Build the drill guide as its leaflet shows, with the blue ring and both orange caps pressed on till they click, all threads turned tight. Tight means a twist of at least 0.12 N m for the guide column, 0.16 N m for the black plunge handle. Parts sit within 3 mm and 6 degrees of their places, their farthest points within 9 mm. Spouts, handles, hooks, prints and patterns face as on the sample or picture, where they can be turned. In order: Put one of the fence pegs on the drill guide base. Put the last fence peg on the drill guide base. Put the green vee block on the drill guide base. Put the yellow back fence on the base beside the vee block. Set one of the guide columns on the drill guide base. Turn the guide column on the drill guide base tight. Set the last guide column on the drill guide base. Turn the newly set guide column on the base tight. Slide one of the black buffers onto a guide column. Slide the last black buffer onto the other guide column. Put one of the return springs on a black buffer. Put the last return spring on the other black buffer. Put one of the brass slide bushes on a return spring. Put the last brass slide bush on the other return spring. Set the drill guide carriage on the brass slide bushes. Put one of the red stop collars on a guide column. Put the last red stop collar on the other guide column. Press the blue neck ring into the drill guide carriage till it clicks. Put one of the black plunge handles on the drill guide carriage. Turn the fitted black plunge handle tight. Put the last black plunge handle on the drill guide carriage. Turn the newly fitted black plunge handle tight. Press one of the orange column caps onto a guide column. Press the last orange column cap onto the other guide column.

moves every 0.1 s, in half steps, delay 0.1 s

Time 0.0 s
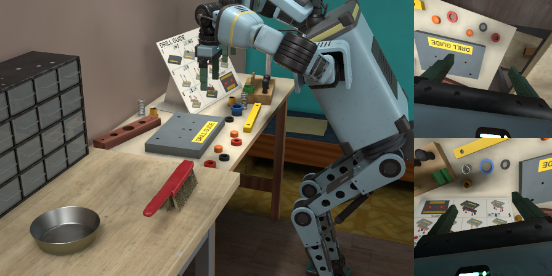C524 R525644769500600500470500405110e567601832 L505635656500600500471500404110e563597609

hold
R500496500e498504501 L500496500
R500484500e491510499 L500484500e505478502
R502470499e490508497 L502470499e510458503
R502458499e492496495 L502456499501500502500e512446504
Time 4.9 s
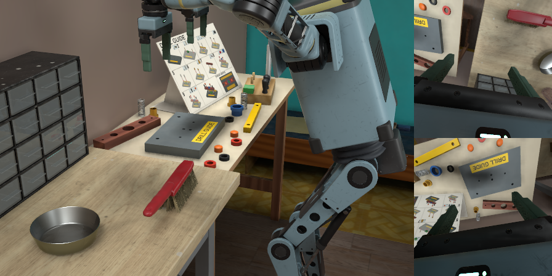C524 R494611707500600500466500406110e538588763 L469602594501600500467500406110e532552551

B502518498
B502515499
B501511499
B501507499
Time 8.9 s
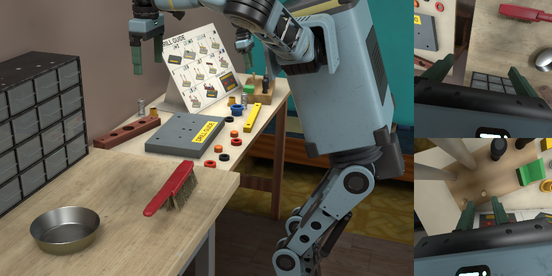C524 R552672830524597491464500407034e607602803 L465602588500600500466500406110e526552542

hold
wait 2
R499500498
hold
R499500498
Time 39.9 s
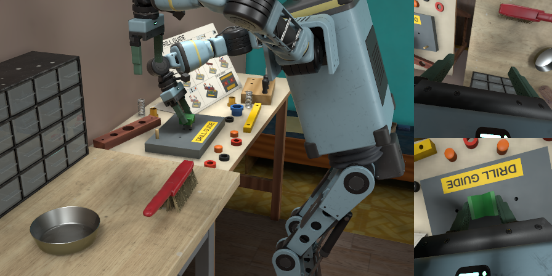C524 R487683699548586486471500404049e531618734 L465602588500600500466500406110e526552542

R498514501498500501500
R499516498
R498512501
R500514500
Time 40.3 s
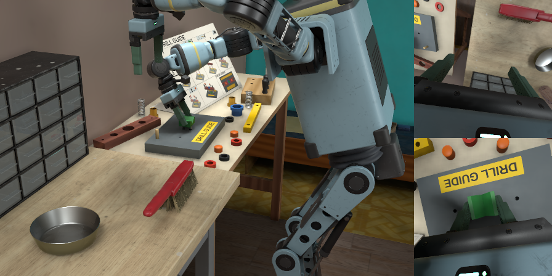C524 R487685699548587485471499404048e531620733 L465602588501600500466500406110e526552542

R500516500
hold
hold
hold
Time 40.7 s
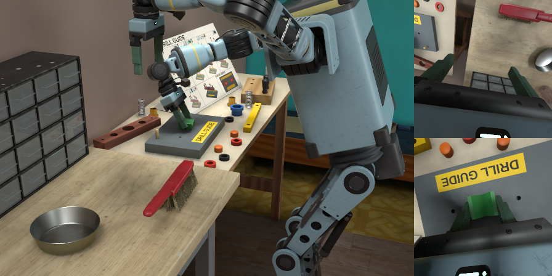C524 R487687699548586485471499404048e531621732 L465602588500600500466500406110e526552542

R500512500
R500520500
R498524501
R498522501
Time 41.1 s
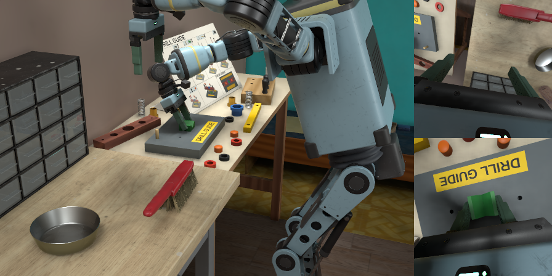C524 R487689699548586485471500404048e531622730 L465602588500600500466500406110e526552542

hold
hold
R500510500
R500502500
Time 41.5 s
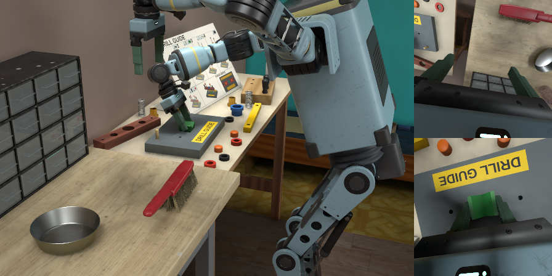C524 R487690699548586485471500404048e531622730 L466602588500600500466500406110e526552543

R500500500
hold
hold
hold
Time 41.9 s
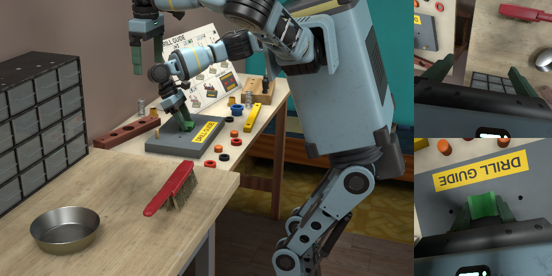C524 R487689699548587485471500404048e531622731 L465601588500600500466500406110e526552542

R500500500500500500512
hold
hold
hold
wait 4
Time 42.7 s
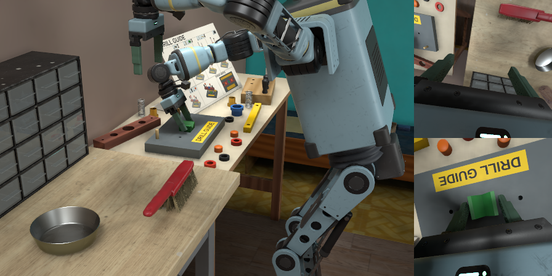C524 R487689699548587485471500404060e531622731 L465602588500600500466500406110e526552542

R500496500
R503474503501496502500
R510452509502492504500e500472546
R528460525501478506500e508472570
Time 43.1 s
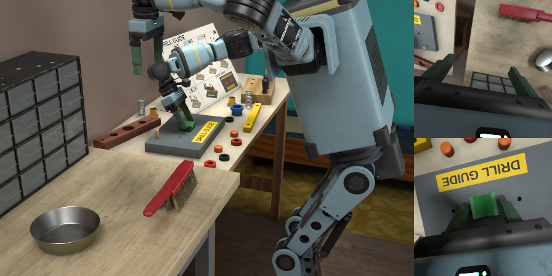C524 R487686700547587486473500404060e531621733 L465602588501600500466500406110e526552542

R547482539502464510500
R557496547501458513500
R564500553500452515500
R575506559500446515494
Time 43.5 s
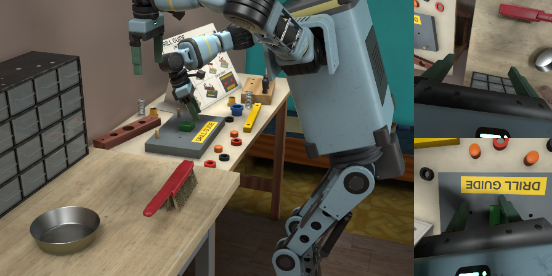C524 R497682708541591499499499400060e535617750 L465602588501600500466500406110e526552542

R581510563497440519500
R582512565495436519491e562484595
R585514566493436518500e572484591
R584514564491436515500e581488587
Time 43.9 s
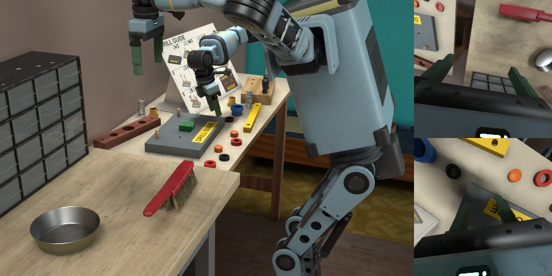C524 R515684722525596512543500410050e547614771 L465602588501600500466500406110e526552542

R583514562488436514500e592490583
R584516560487436514500e605490579
R586516559484436513500e620486573
R588516558482436510500
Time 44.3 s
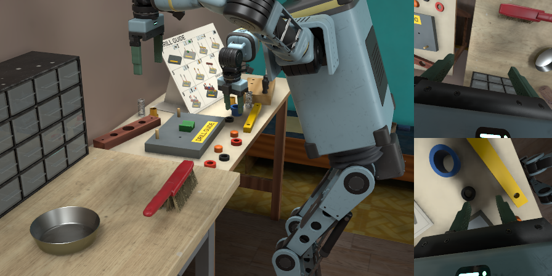C524 R535687737506599509583500445050e573611793 L465602588501600500466501406110e526552542

R577514552485444506500
R564516542487452505500
R539510525493470503500
R515504511
